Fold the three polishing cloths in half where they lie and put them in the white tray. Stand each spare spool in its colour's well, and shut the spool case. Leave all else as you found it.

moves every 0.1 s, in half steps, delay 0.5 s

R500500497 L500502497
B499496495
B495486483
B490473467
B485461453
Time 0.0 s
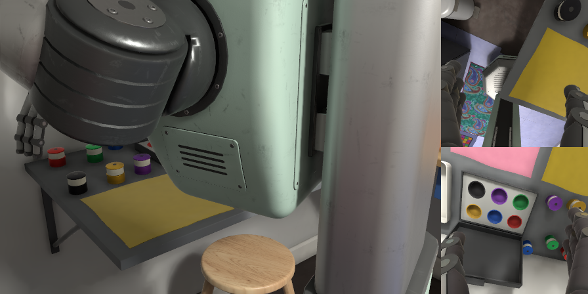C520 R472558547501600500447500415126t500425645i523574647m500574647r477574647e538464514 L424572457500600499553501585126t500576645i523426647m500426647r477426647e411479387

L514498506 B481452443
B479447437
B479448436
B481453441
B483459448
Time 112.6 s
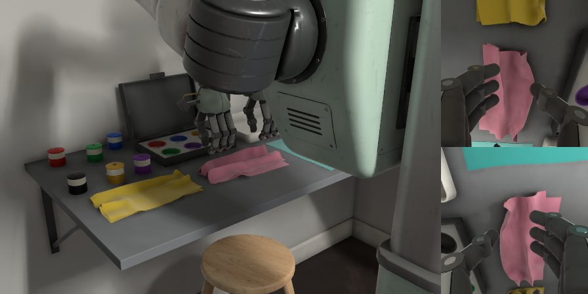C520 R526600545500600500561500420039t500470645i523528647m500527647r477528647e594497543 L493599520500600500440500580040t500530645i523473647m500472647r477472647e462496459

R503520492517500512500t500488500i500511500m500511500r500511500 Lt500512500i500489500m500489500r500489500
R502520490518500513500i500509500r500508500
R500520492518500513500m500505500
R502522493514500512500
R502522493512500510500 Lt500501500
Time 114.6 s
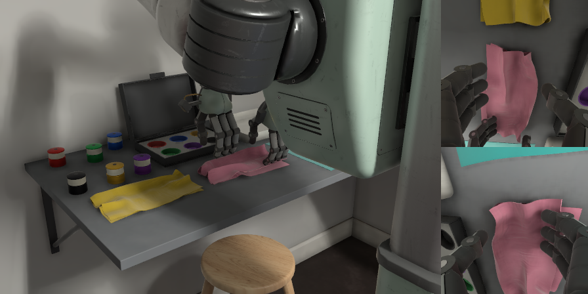C520 R528612540479594527557534425068t500456645i523541647m500542647r477542647e601505545 L494600518500600500440500580069t500544645i523457647m500457647r477458647e462495459

R505480487492500494500i500501500m500501500r500501500 L516504468
R506476483488500490500i500499500 L518502469
R510472479485500487500m500499500r500499500 L518502469
R515472472482500487500 L516504471
R518476466481500485500i500499500 L515504472
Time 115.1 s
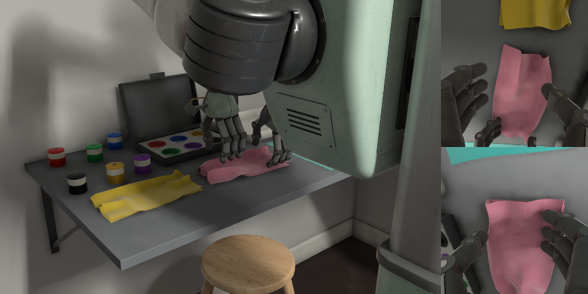C520 R530611537479594527557534425069t500456645i523543647m500543647r477543647e601505544 L498600511500600500440500580069t500544645i523457647m500457647r477458647e460494457

R521480464481500485500 L513502473
R519486465485500487500e492486497 L510502479
R518492469488500490500e494486497 L509502483
R513496476490500493500 L506502486
R510498482493500496500 L504502490
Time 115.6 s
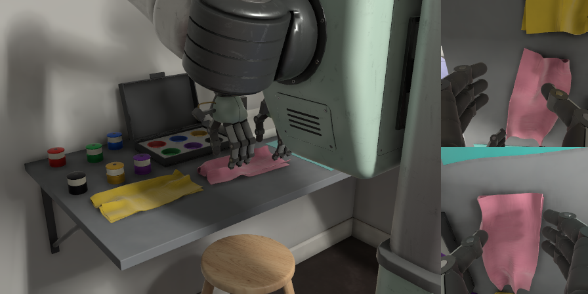C520 R532606533487598517559521422070t500456645i523544647m500544647r477544647e602500544 L502601504500600500440500580069t500544645i523457647m500457647r477458647e458494456

R504500490497500497500
hold
hold
hold
B500499500
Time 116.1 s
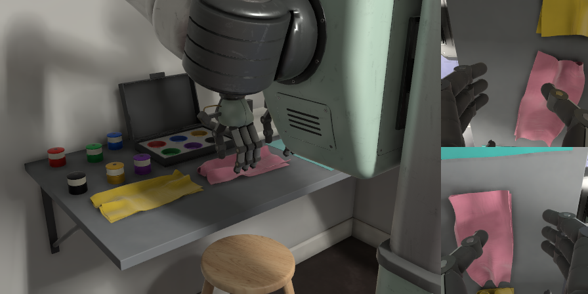C520 R538601524499600502561502420070t500456645i523543647m500543646r477543647e601497543 L506601498500600500440500580069t500544645i523457647m500457647r477458647e457494455

B501494500
B502485500
B504474499
B505464499
B507455499
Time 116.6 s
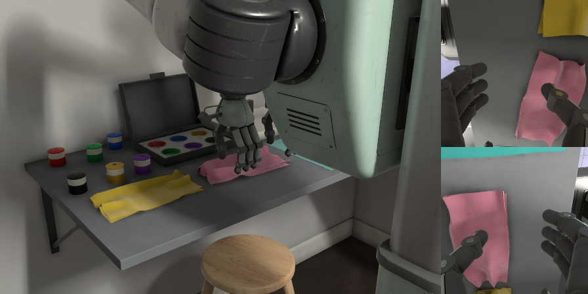C520 R538601523500600500561500420070t500456645i523543647m500543646r477543647e601497543 L506601498500600500440500580069t500544645i523457647m500457647r477458647e457494455

B508448499
B509443499
B509439499
B509437499
B509439499
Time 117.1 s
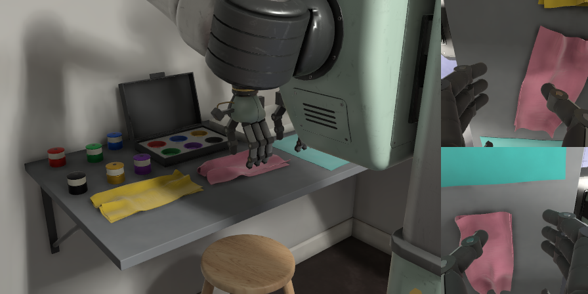C520 R545601530500600501560500420070t500456645i523543647m500543646r477543647e608497550 L513601505500600500440500580069t500544645i523457647m500457647r477458647e464494463

B509441499
B509444499
B508450499
B506457500
B505467500
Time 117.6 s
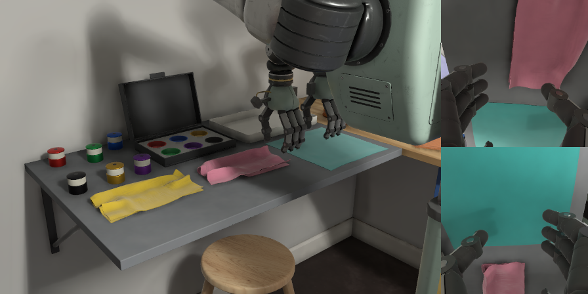C520 R571601556500600500560500420070t500456645i523543647m500543646r477543647e631497573 L538601531500600500441500580069t500544645i523457647m500457647r477458647e486494486

B504477500
B502487499
hold
hold
hold
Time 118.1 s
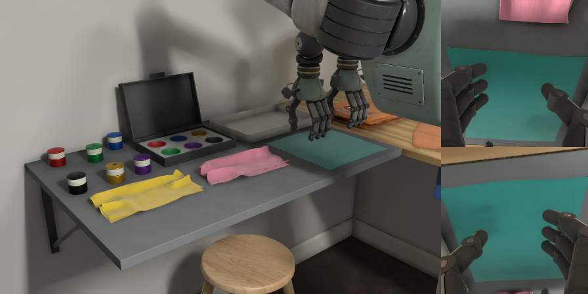C520 R590601576500600500560500420070t500456645i523543647m500543646r477543647e651497594 L558601552500600500441500581069t500544645i523457647m500457647r477458647e507494508

hold
hold
hold
hold
hold
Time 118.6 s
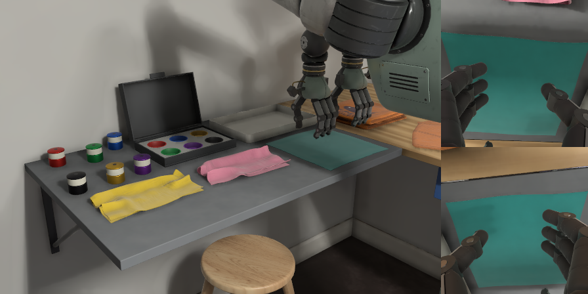C520 R593601579500600500560500420070t500456645i523543647m500543646r477543647e656497599 L561601555500600500441500581069t500544645i523457647m500457647r477458647e511494512

R499508496 L499508496500498500500
R497516494 L497516494
R496524493499498499500 L494522494500498500500
R495526491 L493526493
R495528491 L493530493
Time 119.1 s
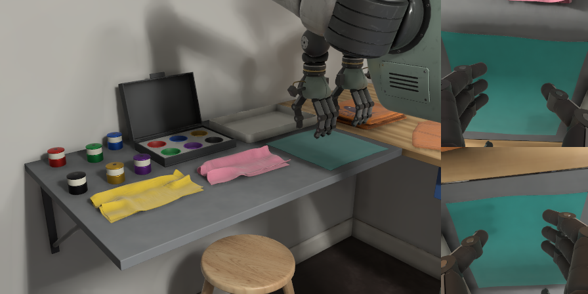C520 R594601579500600500560500420070t500456645i523543647m500543646r477543647e656497599 L561601555500600500441500581069t500544645i523457647m500457647r477458647e512494513

R496530490 L493530493
R497528491 L494528494
R499528493 L497526494499500499500
R499524496 L499522496
R499520496 L499520496
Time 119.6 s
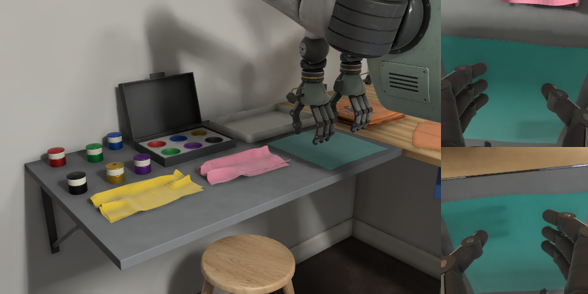C520 R593606578501600499561499420070t500456645i523543647m500543646r477543647e654499599 L560606554500600500440500580069t500544645i523457647m500457647r477458647e511497513

R499514499 L500518497
R499512499 L500514497
R500510497 L500510497
R500508497 L500508497
hold
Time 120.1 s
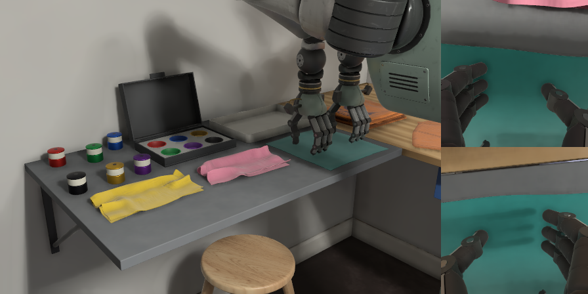C520 R592613577501600499560499420070t500456645i523543647m500543646r477543647e651504600 L559613553501600499440501580069t500544645i523457647m500457647r477458647e510502514

hold
Rt500503499i500497500m500496500r500497500 Lt500496500i500503500m500503500r500503500
Rt500504499i500495500m500495500r500495500 Lt500495500i500505500m500505500r500505500
Rt500505500m500495500
Rt500505500i500495500m500495500r500495500 Lt500495500i500505500m500505500r500505500
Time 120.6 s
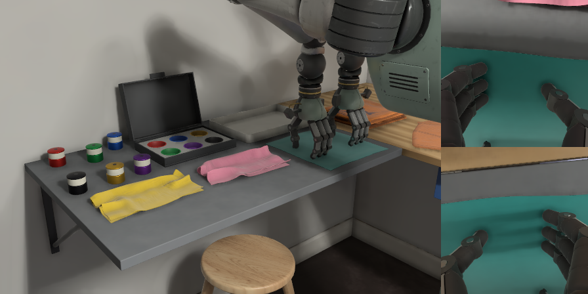C520 R592615577501600499560499420070t500456645i523543647m500543646r477543647e650506601 L559615553501600499440501580069t500544645i523457647m500457647r477458647e510504514

Rt500505500i500495500m500495500r500495500 Lt500495500i500505500m500505500r500505500
Rt500505500i500495500m500495500r500495500 Lt500495500m500505500r500505500
Rt500505500i500495500m500495500r500495500 Lt500495500i500505500m500505500r500505500
Rt500505500i500495500m500495500r500495500 Lt500495500i500505500m500505500r500505500
Rt500505500i500495500m500495500r500495500 Lt500495500i500505500m500505500r500505500
Rt500505500i500495500m500495500r500495500 Lt500495500i500505500m500505500r500505500
Rt500505500i500495500m500495500r500495500 Lt500495500i500505500m500505500r500506500
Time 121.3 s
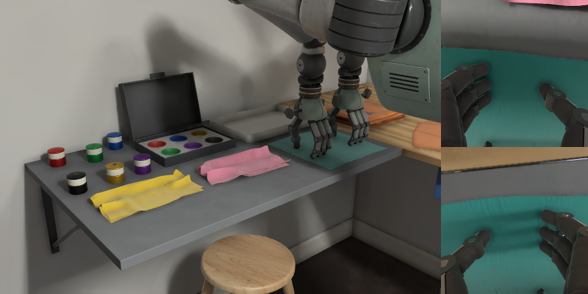C520 R592615577501600499560499420062t500460645i523541647m500539647r477540647e650506601 L559615553501600499440502580062t500541645i523459647m500462647r477463647e510504515

Rt500505500i500495500m500495500r500495500 Lt500495500i500505500m500505500r500506500
Rt500506500i500495500m500495500r500495500 Lt500494500i500505500m500506500r500506500
Ri500495500m500495500r500495500 Li500505500r500506500
Rt500506500i500495500m500495500r500495500 Lt500494499i500505499m500506499r500506499
Rt500506500i500495500m500494500r500494500 Lt500494499i500505499m500506499r500507499
Rt500506500i500494500 Lt500494500i500505500m500506500
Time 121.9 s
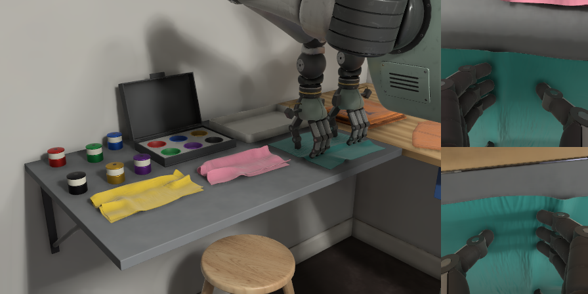C520 R592615577501600499561499420054t500464645i523536647m500535647r477536647e650506601 L559615553501600499440501580053t500537645i523463647m500466647r477469647e510504514

R501506499t500506500i500494500m500494500r500494500 Li500505500m500505500r500506500
Rt500504499i500494499m500494499r500494499 L499504499t500495500m500505500r500506500
Rt500501499i500494499m500494499r500494499 Lt500494500i500505500m500506500r500505500
Rt500501499i500494499m500494499r500494499 Lt500494499i500505500m500506499r500506499
Ri500495500m500495500r500495500 Lt500494499i500505500m500506499r500506499
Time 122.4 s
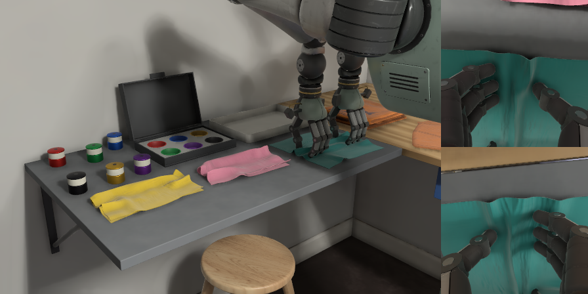C520 R592615577500600499561499420046t500468646i523531647m500531647r477532647e650506601 L559615553501600499440501580042t500532645i523468646m500472647r477474647e510504514

Rr500495500 Lt500494500i500505500r500505500
Rt500501500i500495500m500495500r500496500 Lt500494500i500505500m500505500r500505500
Ri500495500m500495500r500495500 Lt500495500i500505500m500504500r500504500
Ri500495500m500495500r500495500 Lt500494500i500506500m500504501r500505500
Ri500494500m500494500r500495500 Lt500494499m500505500r500505500
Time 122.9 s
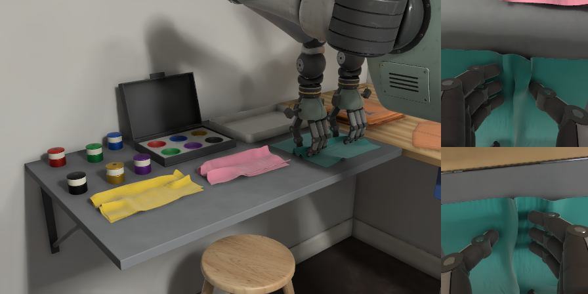C520 R592615577500600500561500420038t500470645i523525646m500525646r477525646e650506601 L559615553501600499440501580033t500528645i523474646m500477647r477481647e510504514

Rr500495500 Lt500494500i500501500m500505500r500505500
Ri500493499m500497499r500495500 Lt500494500m500506500r500505500
Ri500498499m500499499r500495500 Lt500495500m500505500r500505500
Rr500495500 Lt500494500m500505500r500505500
Rr500495500 Lt500494500m500506500r500505500
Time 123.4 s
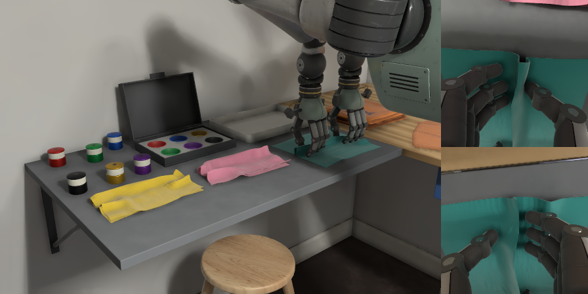C520 R592615576501600499560499420036t500469645i523522647m500522647r477519647e650506601 L559615553501600499440501580020t500521645i523476647m500484647r477488647e510504515

Rt500499500i500499500r500495500 Lt500493500m500506500r500505500
Rr500494500 Lt500493499m500506499
Rt500505499i500497499m500498500r500497499 Lt500492499m500505499
Rt500515496i500492497m500493498r500492496 Lt500495498i500501499m500503498
Rt500524492i500488496m500488496r500488494 Lt500487494i500506498m500508496r500506497
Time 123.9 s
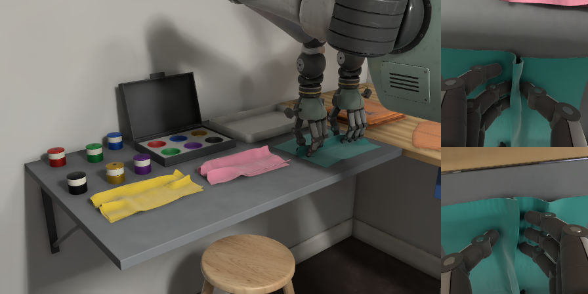C520 R592615576501600499560499420032t500471645i523522647m500520646r477512647e650506601 L559615553501600499440501580006t500515646i523475647m500491647r477495647e510504515

Rt500522491i500488496m500488496r500487494 Lt500479489i500511497m500514494r500511495
Rt500516494i500489497m500489497r500491497 Lt500474485i500513496m500517493r500514493
Rt500509497i500492499m500493499r500493499
Rt500507498m500493498r500494499 Lr500509495
Rt500508498i500496500m500491498r500493499
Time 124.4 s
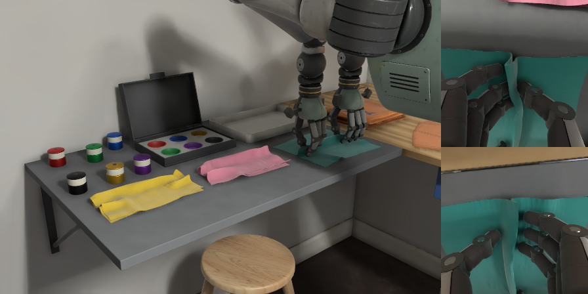C520 R592615577500600499561499421026t500475644i523519646m500518646r477509646e650506601 L559615553500600499440501580002t500512647i523477647m500493648r477499647e510504514

Rt500509497i500496499m500490497r500493498
Rt500510496i500496499r500493497
Rt500511495i500496499m500488496r500492497
hold
Rt500512495
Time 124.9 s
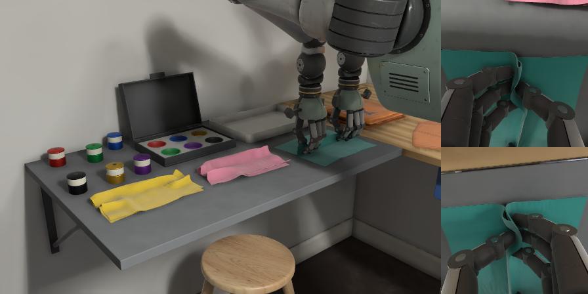C520 R592616577500600499560499420000t500492639i523505642m500509644r477497643e650506601 L559615553501600499440501580000t500509645i523490643m500492647r477504645e510504514

Rt500512494i500498500m500487495
Rt500513494
Ri500498500
hold
Rm500486495
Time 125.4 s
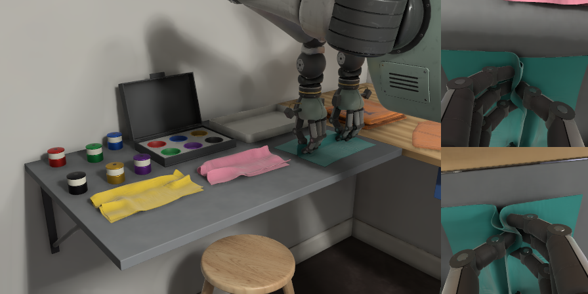C520 R592616577500600500561499420000t500493641i523499642m500509646r477495644e650506601 L559615553501600499440501580000t500509645i523491642m500492647r477504645e510504514

Rt500513493i500498499
hold
hold
Rt500514493
hold
hold
R500504497
Rm500485494
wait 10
R500498497 L499498499
R500490497 L500492497
R500482497 L499482496501500501500
R503474494e504476496 L500472494m500519492
R504464493 L503464492
R504456493 L504458490
R506454492 L503456489e496464487
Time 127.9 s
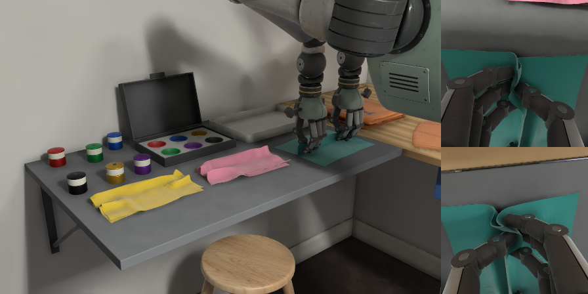C520 R592615577500600499561499420000t500493641i523497641m500510647r477495644e650505601 L559615553501600499440501580000t500508645i523491642m500491648r477505645e510504514

R509454486 L506454486e499462487
R510452485 L507452485
R512454483 L509454483
R513458482 L512458480
R513460482 L513460479
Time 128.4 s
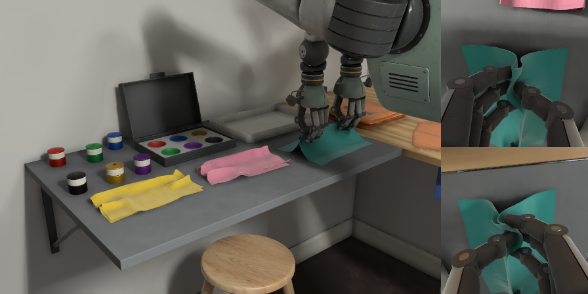C520 R592607576500600500561500420000t500493641i523497641m500510647r477495644e652500600 L560606552500600499440501580000t500508644i523491642m500491648r477505645e510499513

R513466479 L513466476
R516472476 L513472476
R516482476 L513482476
R515488481 L513488479
R509496486 L506496486
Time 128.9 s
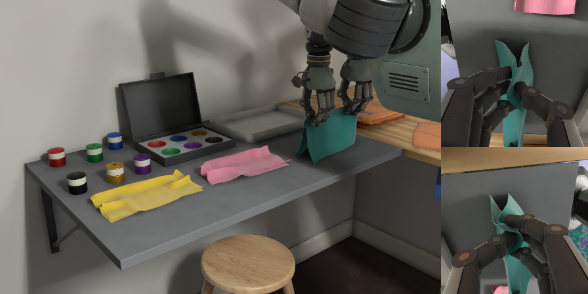C520 R596593572500600500561500420000t500493641i523497641m500510647r477495644e657493598 L563593548500600500440501580000t500508644i523491642m500491648r477505645e509490509

L502500493501500501500
R500502497
hold
hold
hold
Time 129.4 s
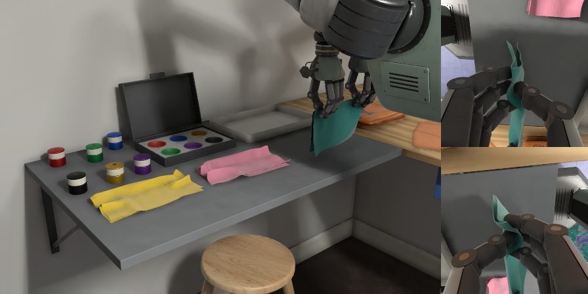C520 R599586567500600500561500420000t500493641i523497641m500510647r477495644e661489596 L567586543500600500440500580000t500508644i523491642m500491648r477505645e509485507

hold
hold
hold
hold
hold
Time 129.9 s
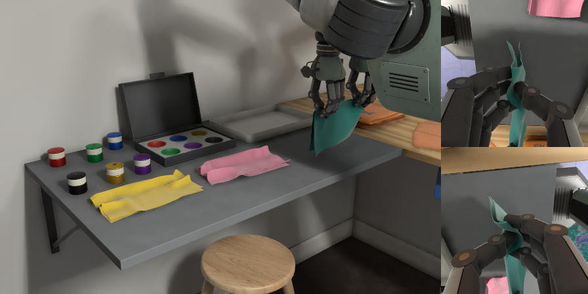C520 R599586567500600500561500420000t500493641i523497641m500510647r477495644e661489596 L567586543500600500440500580000t500508644i523491642m500491648r477505645e510485507

hold
hold
hold
hold
hold
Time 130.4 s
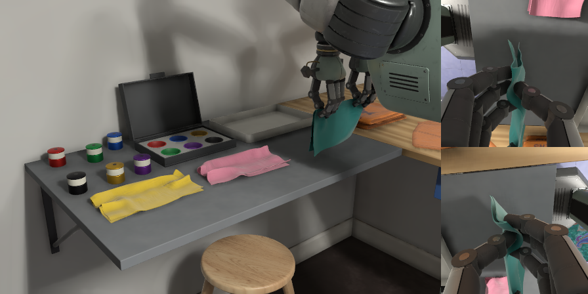C520 R599586567500600500561500420000t500493641i523497641m500510647r477495644e661489596 L567586543500600500440500580000t500508644i523491642m500491648r477505645e510485507

hold
R504508493 L502508493
R506514489e497498500 L506514489
R506520489 L506520489
R503522494 L503522492
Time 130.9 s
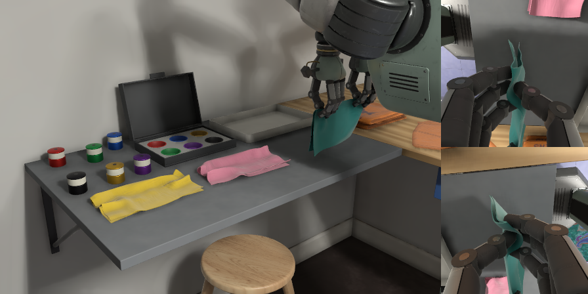C520 R599586567500600500561500420000t500493641i523497641m500510647r477495644e661489596 L567586543500600500440500580000t500508644i523491642m500491648r477505645e510485507

R500524500 L499524499
R496524504501502501500 L494524503
R490522510 L490522510
R485520517500500500500 L485520517e499504501
R482518522 L480520522
R480518525 L477518525
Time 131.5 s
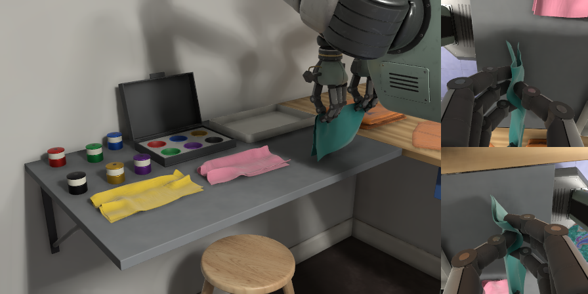C520 R600589565500600500561500420000t500493641i523497641m500510647r477495644e660490596 L568589542500600500440500580000t500508644i523491642m500491648r477505645e510487509

R478520529 L477520528
R475522532 L474524530
R475528532 L472528532
R475532532 L472530532
R474534533 L474534533
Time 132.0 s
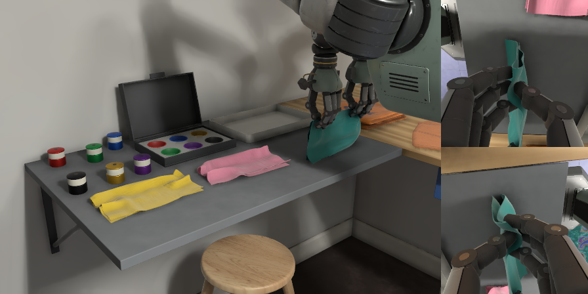C520 R598594568500600500560500420000t500493641i523497641m500510647r477495644e658493598 L566594545500600500440500580000t500508644i523491642m500491648r477505645e510490510

R477534531e474512502 L475536529
R478536529 L477536528
R479536528 L478536526
R482532525 L480534522
R484528521 L483528519
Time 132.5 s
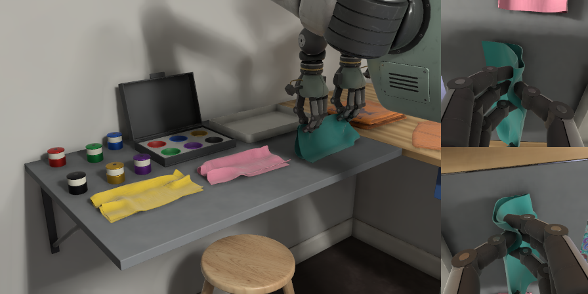C520 R591601578500600499560499420000t500493641i523497641m500510647r477495644e653497599 L558600554500600500440500580000t500508644i523491642m500491648r477505645e510494511

R488524517 L486524514
R493520513 L488520511
R494514508 L491516508
R494512506 L493510504
hold
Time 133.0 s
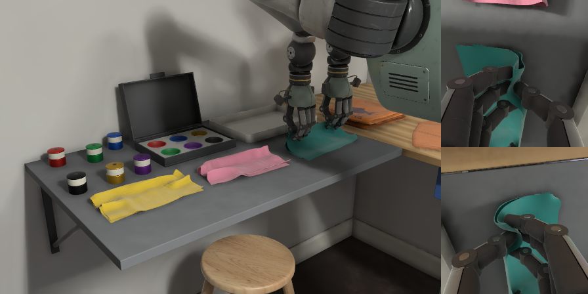C520 R586609585500600499560499420000t500493641i523497641m500510647r477495644e648501600 L553608562500600500440500580000t500508644i523491642m500491648r477505645e511500514

Ri500499500 L496506498t500478487
hold
hold
hold
R500504500t500511494i500502500m500487494r500496497 L499504499t500481490i500499501m500517493r500505497
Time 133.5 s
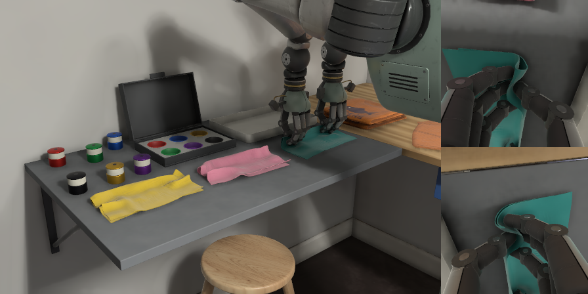C520 R582614589500600500560500420000t500493641i523497641m500510647r477495644e645504600 L550613566500600500440500580000t500507644i523491642m500491649r477505645e511503515

R500504503t500500499i500512503m500497497r500509500 L497504500t500495496i500494503m500505496r500492501
R498504504t500487503i500521505m500508499r500517501 L494504503t500511500i500489504m500492498r500484501
R496502504t500482504i500518504m500512500r500521502 L494504503t500517501i500488503m500488498r500479501
R493500504t500481504i500516502m500513500r500517502 L496502504t500519502m500486499r500483501
R493498504t500490502m500507501r500514502 L496498504t500511501m500492500r500486501
R493498504r500508501 L496498507
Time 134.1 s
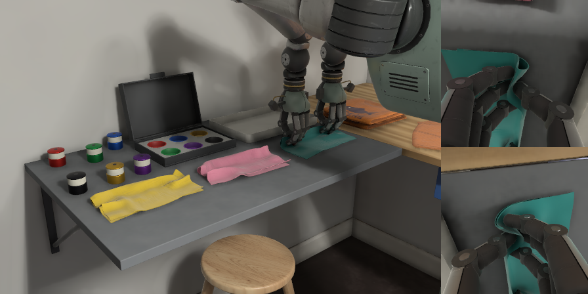C520 R582614589500600500560500420000t500494641i523497642m500510647r477496644e645504600 L550613566500600500440500580000t500507644i523490643m500490649r477504645e511503515

R491498508 L493498510t500501500
R491498511 L491498511
R490496512 L488496511
R490496512 L488496511
R488496511 L490496512
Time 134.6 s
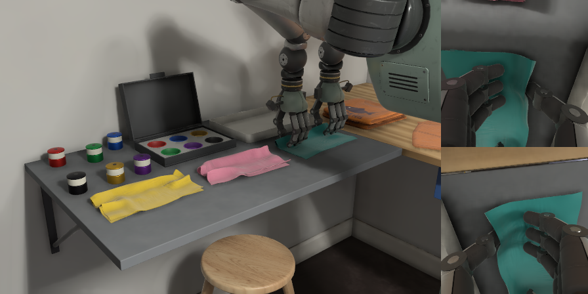C520 R581614591500600500560500420029t500476645i523521646m500522647r477520646e644504600 L548614567500600500440500580029t500524645i523478646m500477646r477480646e512504515

R490494510 L490494512e510492504
R491492511 L490492510
R491490508 L491490508
R494488506 L494488506
R497484503 L497484503
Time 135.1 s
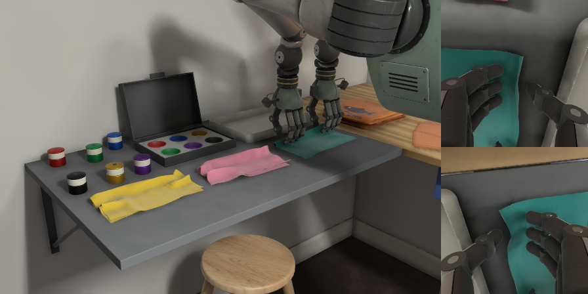C520 R578613595500600500560500420030t500476645i523522646m500523647r477522647e642504600 L546613571500600500440500580029t500524645i523478646m500477646r477478646e512503516

R500480500 L497482500
R500478497 L500480497
R500482494 L503482494
R502490496 L502490496
hold
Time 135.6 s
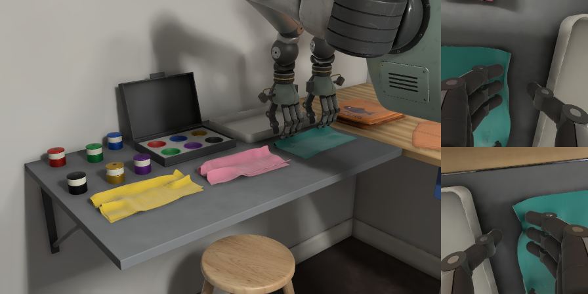C520 R576610597500600500560500420030t500476645i523522646m500523647r477522647e641503599 L543610574500600500440500580029t500524645i523478646m500477646r477478646e513502516

hold
hold
R499508499510500507500t500498500i500502501m500502500r500502500e501496499 L503508494506500503500t500502500i500498500m500498500r500498500
R497516497519500515500t500496500i500504501m500504500r500504500 L504518493508500506500t500504500i500496500m500496500r500496500
R500518494524500516500i500504500 L507522490510500507500
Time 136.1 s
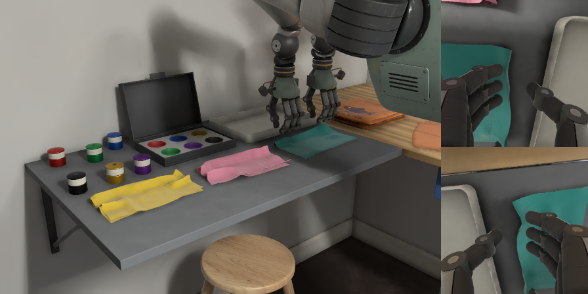C520 R576606597500600500560500420030t500476645i523522646m500523647r477522647e642500599 L544605574500600500440500580029t500524645i523478646m500477646r477477646e513499515

R503520494524500516500 L509522492511500509500
R500520494519500515500 L509522492511500506500
R499520493515500513500 L507522493508500506500
R500518494511500509500 L503520494
R502514496508500506500 L502516496
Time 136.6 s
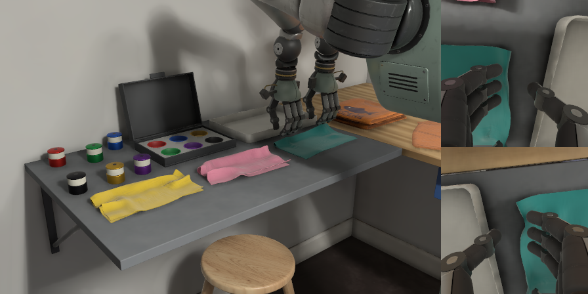C520 R576608598493599509560511421034t500473645i523524647m500525647r477525647e644500599 L544608573497600504440495580034t500526645i523475647m500475647r477475646e513499515

R502510496 L500512497
R503508492 L502508496
R504506490496500496500 L503504494499500499500
R507504487490500493500 L503504492497500497500
R510504485488500490500 L503504492496500496500
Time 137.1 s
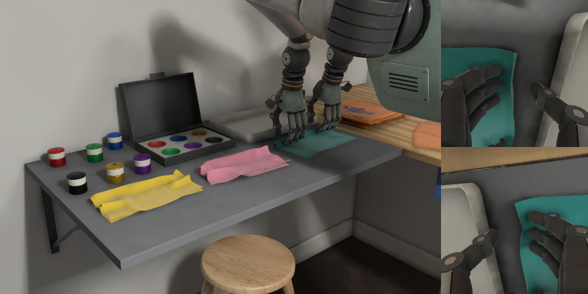C520 R576612597483596523558528423037t500472645i523526646m500526647r477526647e648504600 L546613572492599511441486579037t500528645i523474647m500473647r477474646e513502516

R513504482488500490500m500501500r500501500 L504502490494500494500i500498501
R513506479485500490500 L504504490492500494500
R513506479485500490500i500501501 L506504492492500494500
R513506479486500488500 L504504493492500494500
R512506483486500488500i500502501 L503504494493500493500i500497501
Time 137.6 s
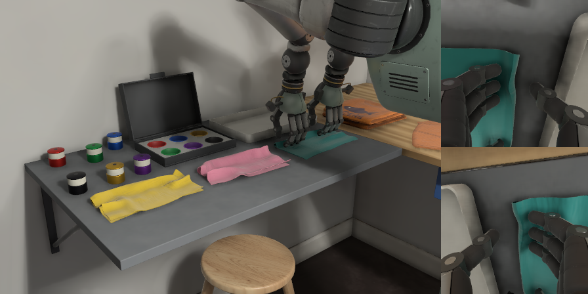C520 R577614595485597520558525423037t500472645i523526646m500526647r477526647e647505600 L546614572493599509440488579037t500528645i523475646m500474646r477474646e513503516

R507506487485500490500m500502500r500502500 L502504496493500493500
R504506490485500490500i500503501 L502506496492500494500i500496501
R503506494488500490500 L502506496492500494500
R502506496490500493500i500504501e480494497 L500504497494500494500
Rr500499500 L500506497i500497500
